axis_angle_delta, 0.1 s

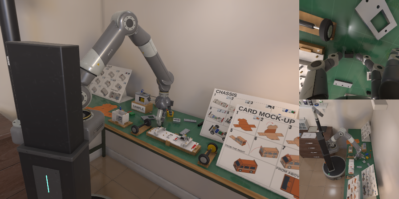R 422 -360 30, 1 0 -100, 98 -19 1, 39, tips 0 -32 176, 30 122 159, 0 30 178, -30 123 158. Base. Camera -641 -450 539, 93 15 -33, 19 -98 7

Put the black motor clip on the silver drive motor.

position: 0.0 0.0 0.0; gripper: 3.7; thumb: 0.0 0.2 0.0; index: 0.0 0.4 -0.3; middle: 0.0 -0.2 0.0; ring: 0.0 0.1 -0.1
base: 0.0 0.0 0.0
